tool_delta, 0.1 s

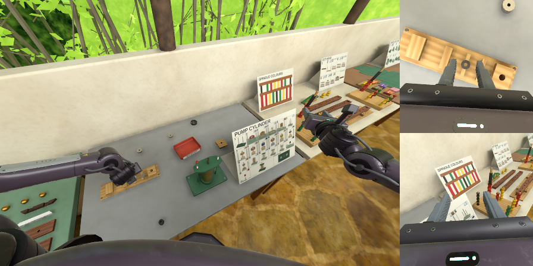R 479 353 437, 34 18 93, 94 0 -34, 61. L -349 639 299, -32 87 38, 76 -1 65, 36. Base. Camera 710, 0 74 67, 100 0 0

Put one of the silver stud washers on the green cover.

R500500500 L499501506500500500500
